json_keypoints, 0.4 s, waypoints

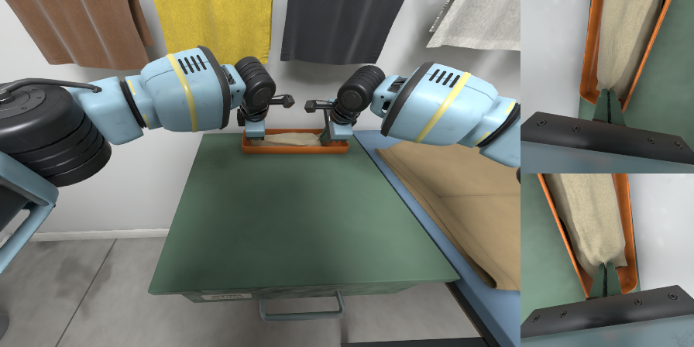R 724 -209 834, 47 2 -88, 88 2 47, 3. L 710 12 853, 48 0 -88, -88 -2 -48, 2. Base. Head 0 45. Camera 242 0 1153, 71 0 -71, 0 -100 0
{"right": {"points": [667.6, -211.2, 940.3, 713.6, -209.2, 828.9, 734.0, -208.7, 839.7]}, "left": {"points": [652.5, 12.7, 958.0, 700.3, 12.3, 847.3, 719.7, 12.7, 857.9]}, "base": [0.0, 0.0, 0.000], "head": [-0.002, 0.785]}

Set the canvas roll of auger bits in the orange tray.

{"right": {"points": [665.7, -211.2, 938.4, 713.0, -209.2, 827.6, 730.6, -208.8, 837.0]}, "left": {"points": [650.8, 13.1, 956.1, 699.2, 12.3, 845.9, 716.8, 12.7, 855.4]}, "base": [-0.3, -0.2, 0.000], "head": [-0.003, 0.783]}
